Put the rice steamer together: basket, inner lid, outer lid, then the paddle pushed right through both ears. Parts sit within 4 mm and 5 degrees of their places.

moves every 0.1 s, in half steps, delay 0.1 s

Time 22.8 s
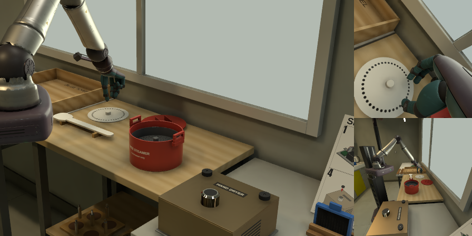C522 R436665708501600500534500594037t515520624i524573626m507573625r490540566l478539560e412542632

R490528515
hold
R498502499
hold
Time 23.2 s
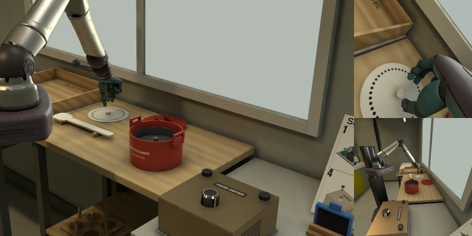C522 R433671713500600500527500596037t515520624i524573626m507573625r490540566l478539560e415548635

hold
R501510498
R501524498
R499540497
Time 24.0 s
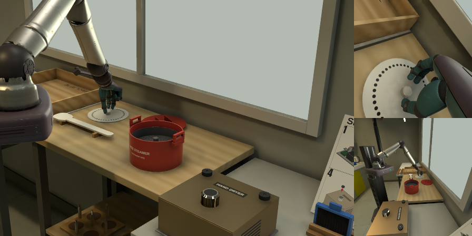C522 R433679714500600500527500596037t515520624i524573626m507573625r490540566l478539560e416553638

hold
hold
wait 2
Rt500504500i500494500m500495500
hold
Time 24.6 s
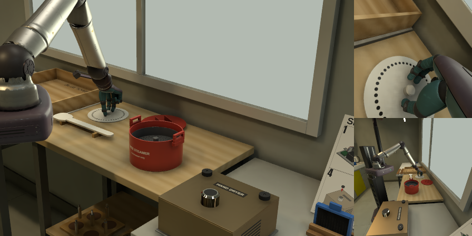C522 R433682714500600500527500596037t515520624i524573626m507573625r490540566l478539560e417556639

Rt500504500i500494500m500495500
Rt500504500i500494500m500495500
Ri500494500m500495500
Rt500503500i500494500m500495500
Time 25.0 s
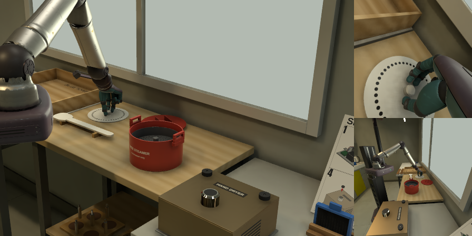C522 R433682714500600500527500596027t515525624i524566626m507567625r490540566l478539560e417556639

Rt500504500i500494500m500495500
Rt500504500i500494500m500495500
Rt500504500i500493500m500495500
Rt499500500i499497499m500499500
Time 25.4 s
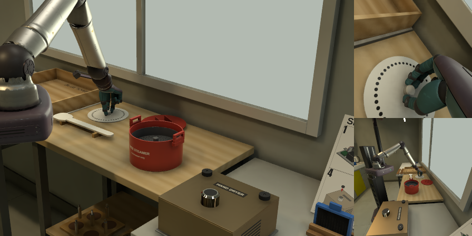C522 R433682714500600500527500596017t515528624i524559626m507561626r490540566l478539560e417556639

Rt500507498i499496498m500497498l500500499
Rt501515496i498494497m499495497r500500497l501500497
Rt502519494i498492497m499493496
Rr500500497
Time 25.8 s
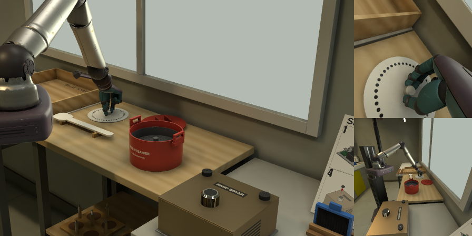C522 R433682714500600500528500596015t515529624i524557626m506560625r490540565l478539559e417556639

R501488498i498490497m500492497r500500497l501500498
R501470496500502500500l501500498
R507444483500508500500r500500497l500500498
R516420463500516500500i498490496r500500497l500500498
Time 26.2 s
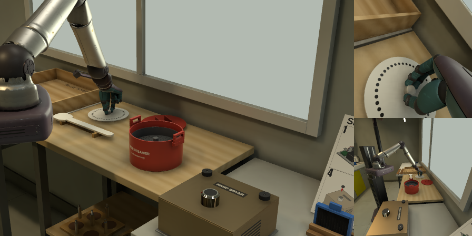C522 R433680713500600500528500596013t515530624i524557626m506560625r490540561l479539556e417555639

R529408438500524500500
R541406417500528500500r500501497l500501498
R551412402500532500500
R558420392500532500500
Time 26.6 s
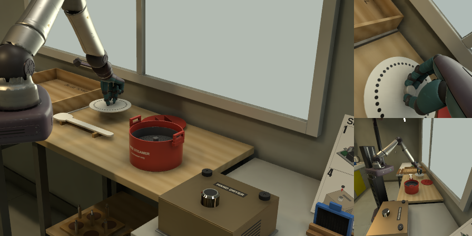C522 R437667706500600501538499592013t515530624i524557626m506560625r490540559l479540553e412542632

R560428386500534500500r500501499l500501498
R561436382498532499500
R562442380498532499500
R565450377497532501500t503517495r499502499l500501500
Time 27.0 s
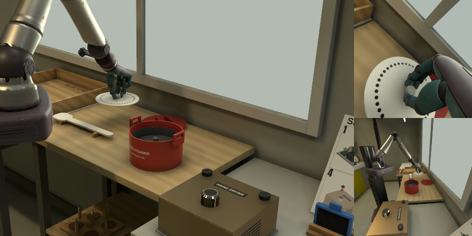C522 R447655688500600501555499584013t515530624i524557626m506560625r490541557l478541551e409529621

R566458376499534502500
R565464373500534500500
R565470373500532500500
R565476373498532499500
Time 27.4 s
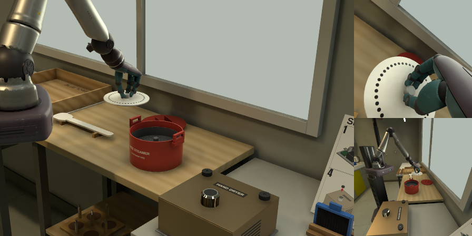C522 R458647668500600501570500572013t515530624i524557626m506560625r490543556l478542551e409521610

R567482372498532499500
R568488370498532499500
R568494370500532500500
R568500370500532500500
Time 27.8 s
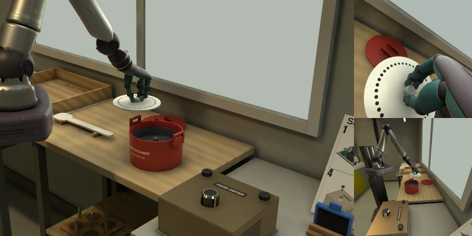C522 R469644647500600500581500558013t515530624i524557626m506560625r490543556l478542551e411517601

R565506373500532500500
R561512378500532500500
R554512395500528500500
R540512419500520500500
